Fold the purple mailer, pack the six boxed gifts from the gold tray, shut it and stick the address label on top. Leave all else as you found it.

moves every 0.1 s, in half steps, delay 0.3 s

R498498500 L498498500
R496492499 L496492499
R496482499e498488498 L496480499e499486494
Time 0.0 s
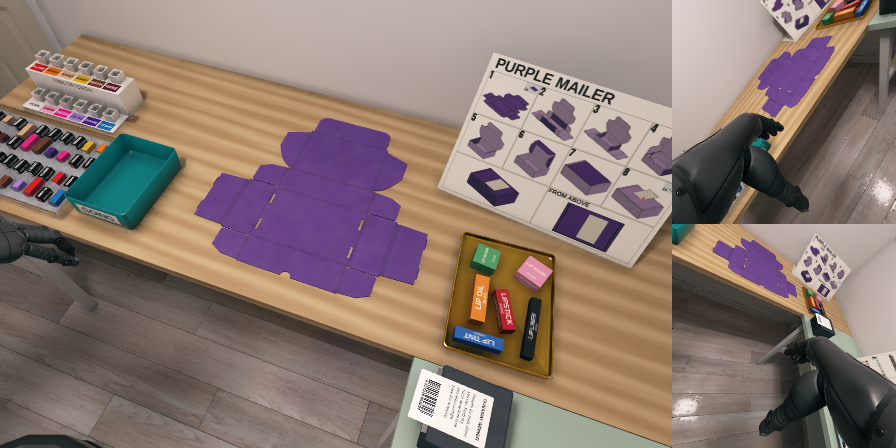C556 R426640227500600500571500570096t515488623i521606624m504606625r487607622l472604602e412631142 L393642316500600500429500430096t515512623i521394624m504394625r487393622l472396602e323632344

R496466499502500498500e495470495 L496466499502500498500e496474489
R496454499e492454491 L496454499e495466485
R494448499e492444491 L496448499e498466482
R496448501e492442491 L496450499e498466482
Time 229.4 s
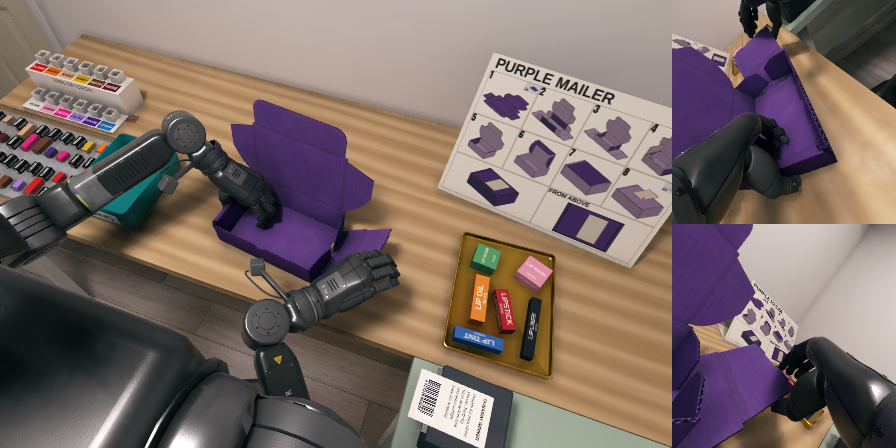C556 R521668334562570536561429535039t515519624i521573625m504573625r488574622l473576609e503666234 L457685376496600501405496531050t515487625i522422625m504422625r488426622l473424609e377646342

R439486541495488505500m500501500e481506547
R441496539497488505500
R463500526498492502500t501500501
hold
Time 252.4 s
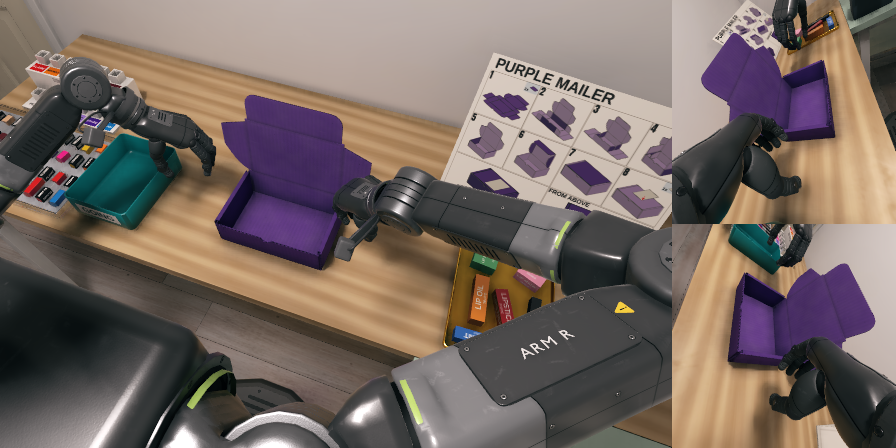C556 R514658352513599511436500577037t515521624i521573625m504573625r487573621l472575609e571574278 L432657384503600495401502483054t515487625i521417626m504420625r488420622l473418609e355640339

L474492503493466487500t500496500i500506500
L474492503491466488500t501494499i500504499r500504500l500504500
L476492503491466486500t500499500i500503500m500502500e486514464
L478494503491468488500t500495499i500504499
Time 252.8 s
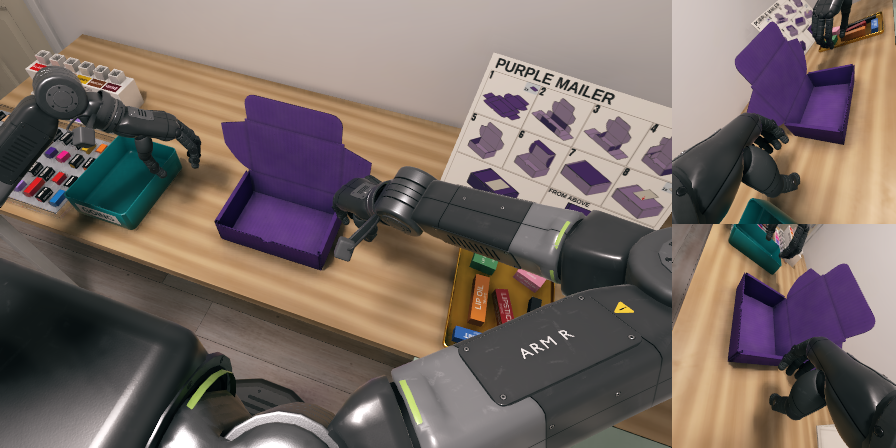C556 R514658352513599511436500577037t515521624i521573625m504573625r487573621l472575609e571574278 L427655385514599492410509457045t515483625i521422626m504424625r488424622l472422609e349642332

L488496501494480493500t501487498i500508499m500504499
Lt500498500i500502500m500501500
Lt500503500i500499500
Lt499507501
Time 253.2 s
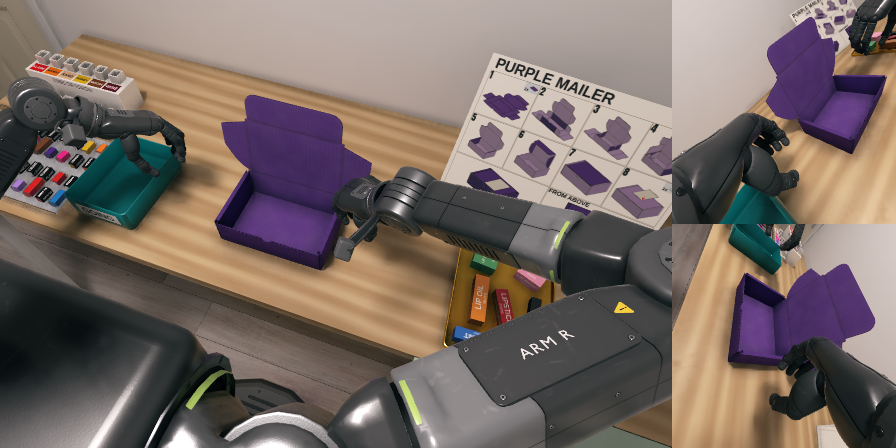C556 R514658352513599511436500577037t515521624i521573625m504573625r487573621l472575609e571574278 L422654386526596490424514437037t515478624i521427625m504427625r488427622l472425609e345645324

Li500498500
Re503520495
Re511542485
Re510552480
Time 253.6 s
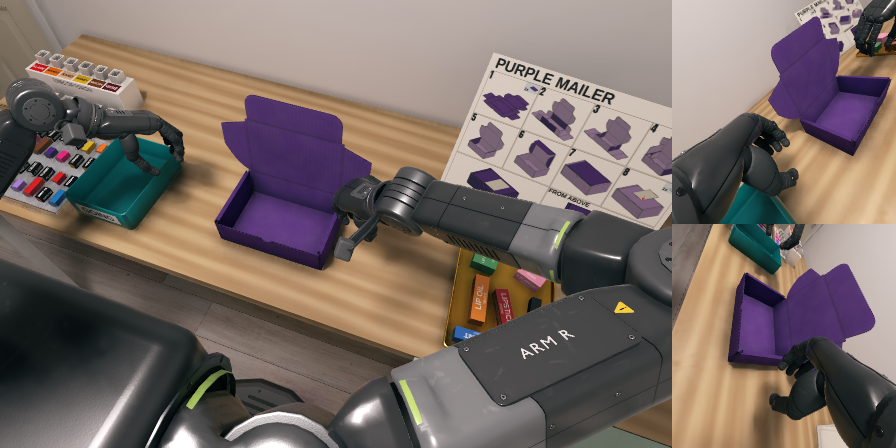C556 R514658352513599511436500577037t515521624i521573625m504573625r487573621l472575609e571574278 L422654386526596490425514436035t515478624i521428625m504428625r488427622l472425609e345645323

Re508548482
Re506546482
Re505550483
Re501546485
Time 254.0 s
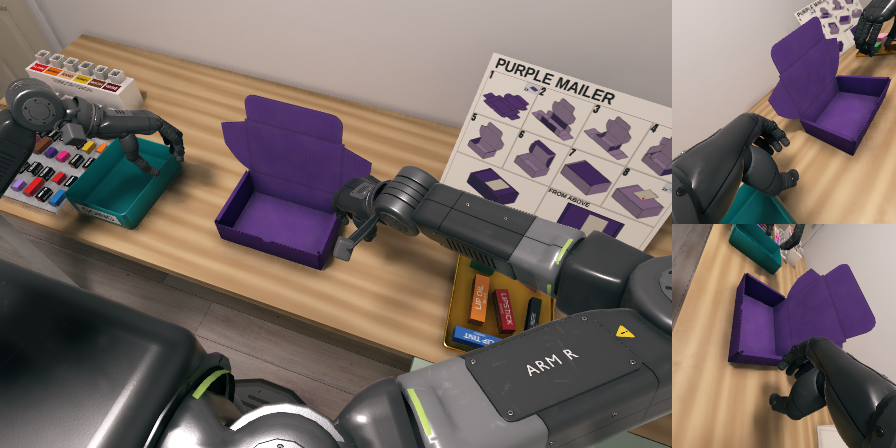C556 R514658352513599511436500577037t515521624i521573625m504573625r487573621l472575609e572581275 L422654386526596490425514436036t515479624i521428625m504428625r488427622l472425609e345645323

Re499552486
Re498546488
Re497546486
Re495548487
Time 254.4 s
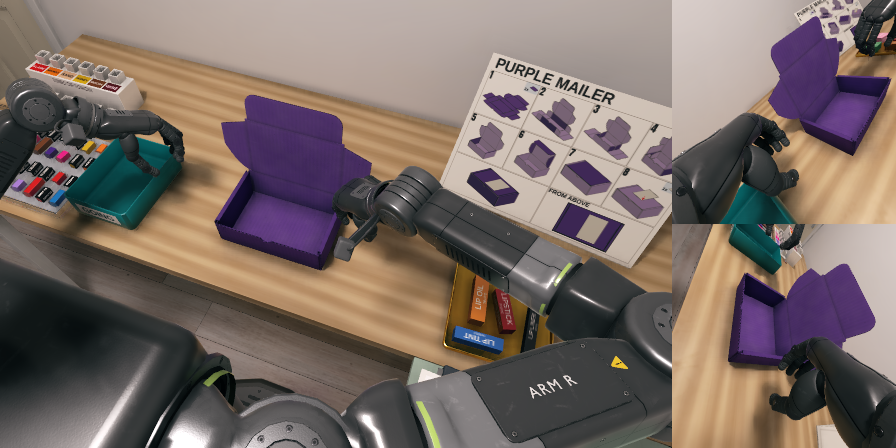C556 R514658352513599511436500577037t515521624i521573625m504573625r487573621l472575609e573591272 L422654386526596490425514436036t515479624i521428625m504428625r488427622l472425609e345645324

Re494544489
Re490546492
Re491540494
hold
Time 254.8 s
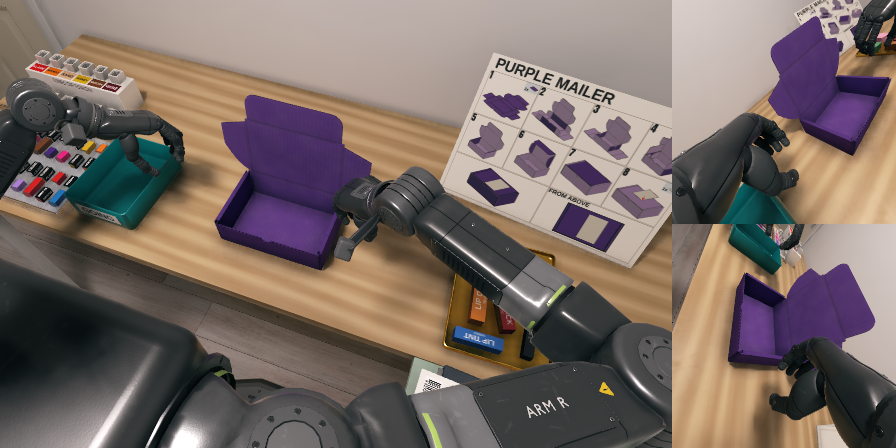C556 R514658352513599511436500577037t515521624i521573625m504573625r487573621l472575609e573602269 L422654386526596490425514436036t515479624i521428625m504428625r488427622l472425609e345645324

R500498500
hold
hold
R543500493498498498500t500497500i500502500m500502500r500503500l500503500
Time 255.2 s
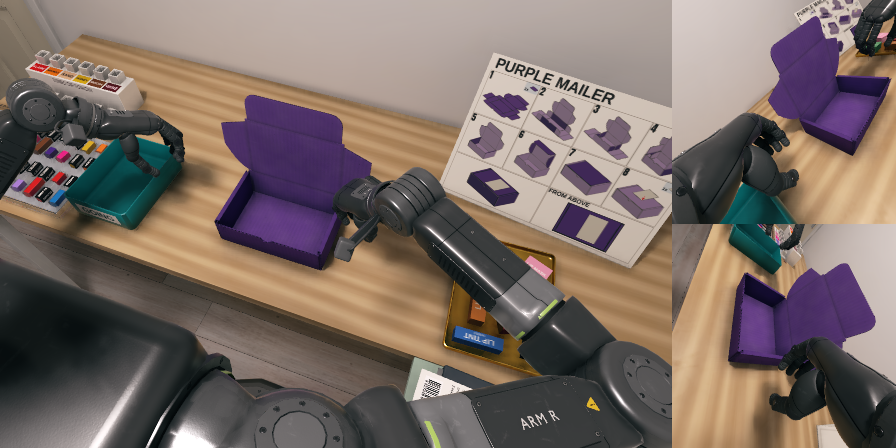C556 R514658352513599511436500577037t515521624i521573625m504573625r487573621l472575609e571609267 L422654386526596490425514436036t515479624i521428625m504428625r488427622l472425609e345645324

R585502488495496497500
R605502486495496497500t500492500i500507500m500508500r500508500l500508500
R605504486496496499500t501498500i500502500m500502500r500502500l500502500
R605504486495496497500t501494500i500506500m500506500r500506500l500505500
R603504484495496497500t500493500i500507500m500507500r500507500l500506500
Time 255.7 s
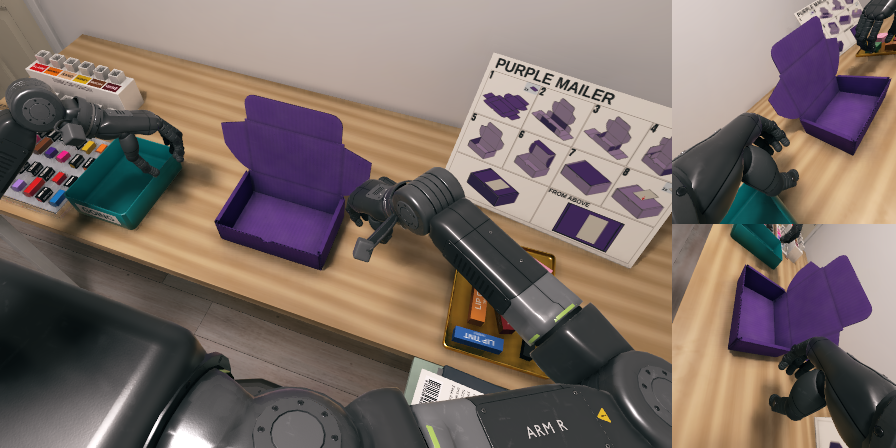C556 R523658351514599509435502576040t514519624i521574625m504574625r487575621l472577609e573606263 L422654386526596490425514436036t515479624i521428625m504428625r488427622l472425609e345645324

R603502486495496497500t500493500
R603502486495496497500
R601504487495496497500l500501500
R601504487495496497500i500501500
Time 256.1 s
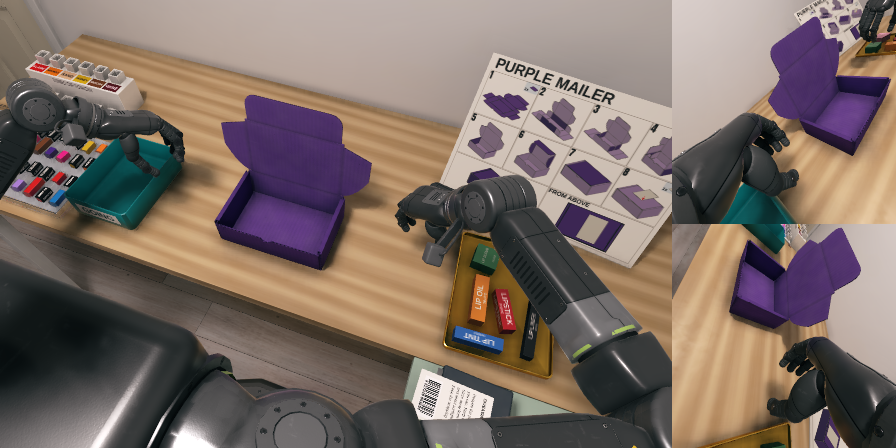C556 R543659349515599507433505574050t515514624i521579626m504579625r487580621l472582609e575602255 L423654386526596490425514436036t515479624i521428625m504428625r488427622l472425609e345645324

R601504487493496495500
R601504487
R600508487495498497500e498500519
R597518486495496495500e498502529
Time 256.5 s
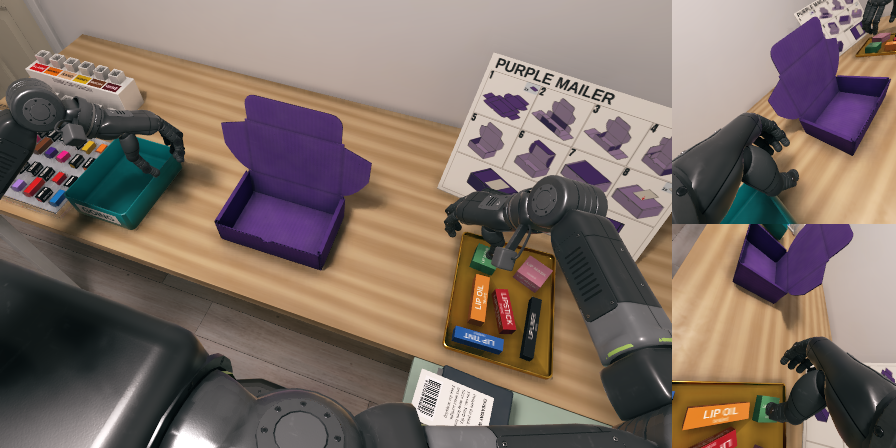C556 R568661346517599504430509571061t515509624i521585625m504585625r487586621l472588609e575602253 L423654386526596490425514436036t515479624i521428625m504428625r488427622l472425609e345645324

R589538487
R573554489
R544538495
hold
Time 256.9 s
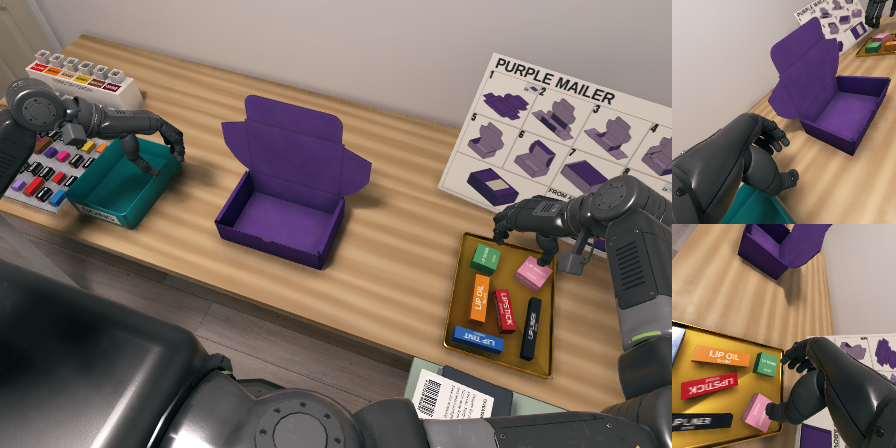C556 R590663343519598501429513569062t515508624i521585625m504585625r487586621l472588609e574602257 L423654386526596490425514436036t515479624i521428625m504428625r488427622l472425609e345645324

hold
hold
hold
hold
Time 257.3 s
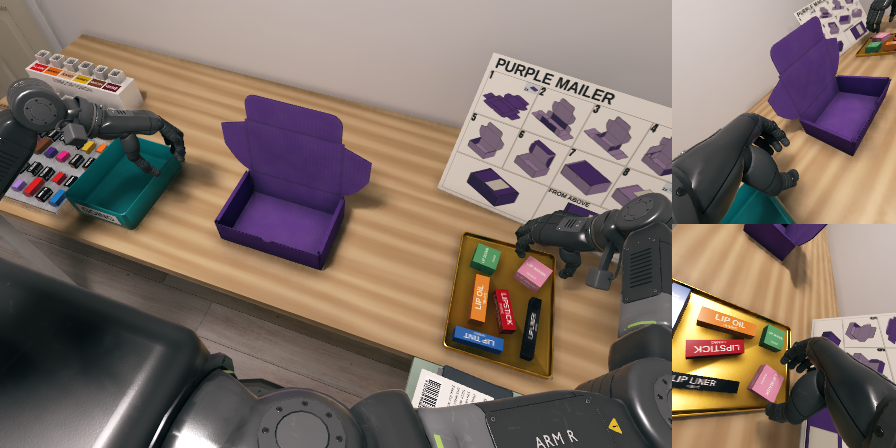C556 R601671342519598500429514569062t515508624i521585625m504585625r487586621l472588609e573606263 L423654386526596490425514436036t515479624i521428625m504428625r488427622l472425609e345645324

hold
R498496500
hold
hold
hold
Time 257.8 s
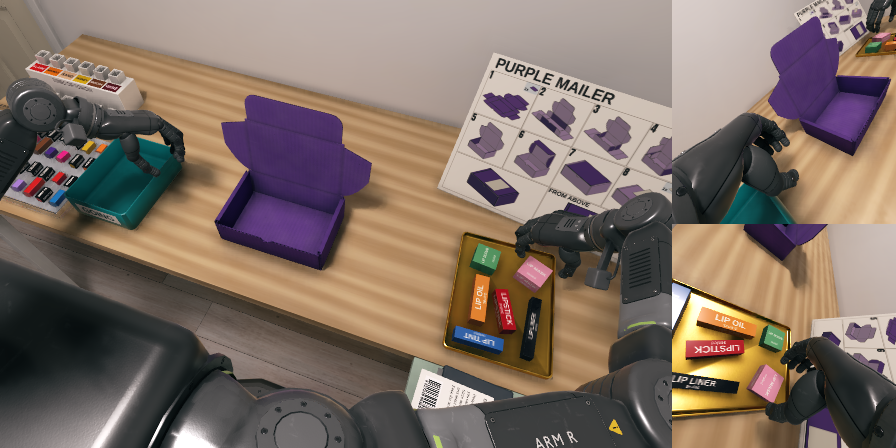C556 R600671342520598500429514569062t515508624i521585625m504585625r487586621l472588609e573606262 L423654386526596490425514436036t515479624i521428625m504428625r488427622l472425609e345645324

R498524498
R498548498500502500500
R498556500
R500546500
R498528500
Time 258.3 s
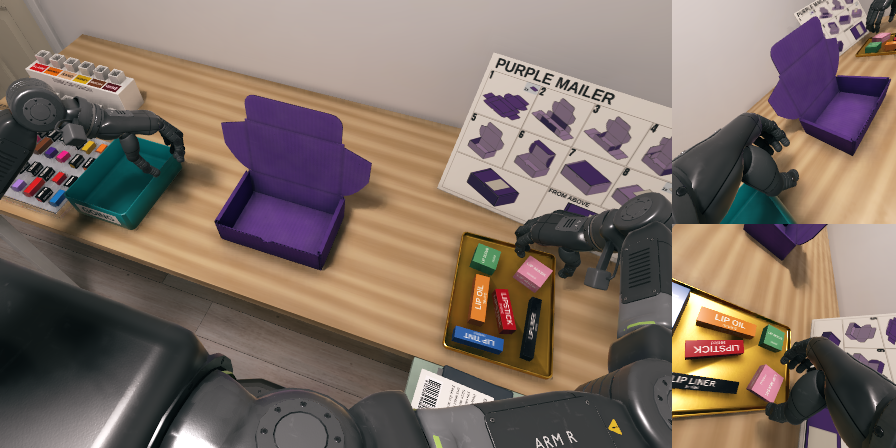C556 R600672342520598500429514569062t515508624i521585625m504585625r487586621l472588609e573606263 L423654386526596490425514436036t515479624i521428625m504428625r488427622l472425609e345645324

hold
hold
Rt500503500i500497500m500497500r500497500l500497500
Rt500508500i500492500m500492500r500491500l500491500
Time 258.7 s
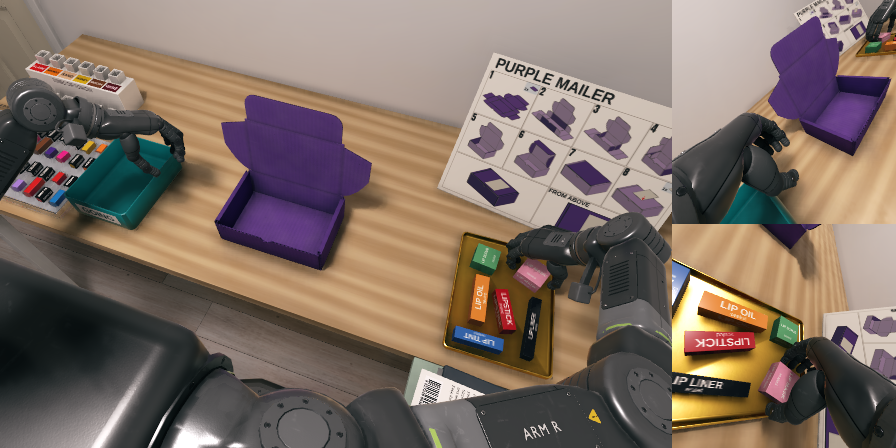C556 R600683342520598500429514569062t515508624i521585625m504585625r487586621l472588609e571611265 L423654386526596490425514436036t515479624i521428625m504428625r488427622l472425609e345645324

Rt500502500i500496500m500495500r500494500l500495500
Rt500505500i500498500m500499500r500495500l500496500
Rt500501500i500498500m500498500l500499500
Rt500504500i500495500m500495500r500495500l500495500
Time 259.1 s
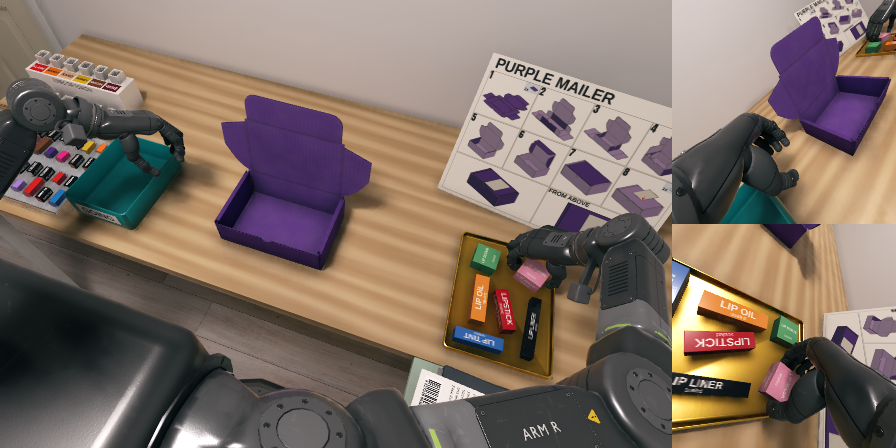C556 R600683342520598500429514569053t515513624i521580626m504581625r487580621l472581609e571611265 L423654386526596490425514436036t515479624i521428625m504428625r488427622l472425609e345645324

Rt500504500i500495500
Rt500500499i499500500m500495500
Rt500506499i500498499m500500499r501500500l500498500
Rt500513498i500496499m500499499r500499500
R498494498t501517498i500493499m500499499
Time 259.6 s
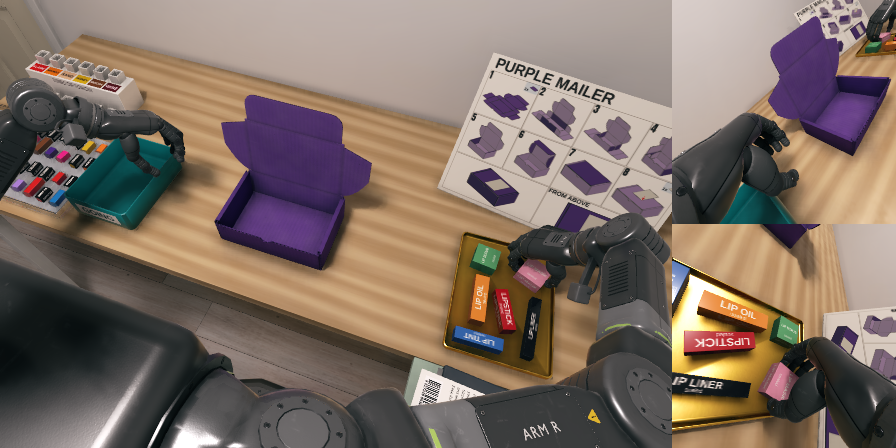C556 R600683342520598500429514569048t515514625i521577626m504577626r487576621l472577609e571611265 L423654386526596490425514436036t515479624i521428625m504428625r488427622l472425609e345645324

R498476498t500515498m500497499
R500452500i500491499m500495499l500498500
R500430500r501497499
R498422500
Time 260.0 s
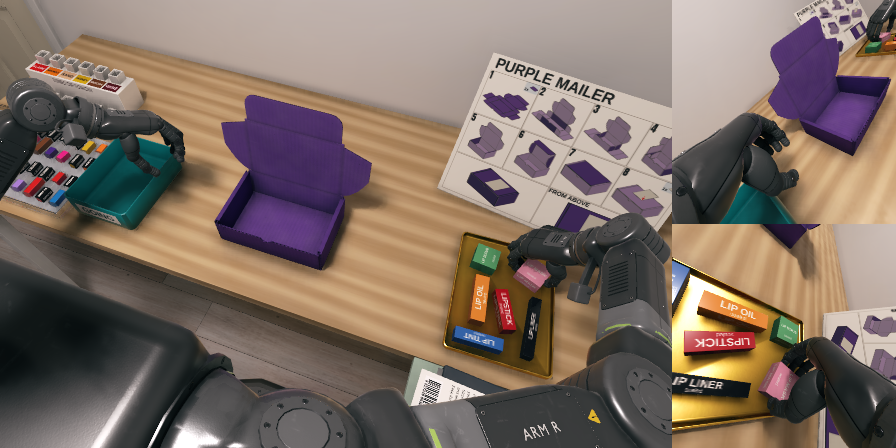C556 R600683342520598500429514569047t516516624i521577625m504577625r487576622l472575609e571611265 L423654386526596490425514436036t515479624i521428625m504428625r488427622l472425609e345645324

R498446498e508474490
hold
hold
hold
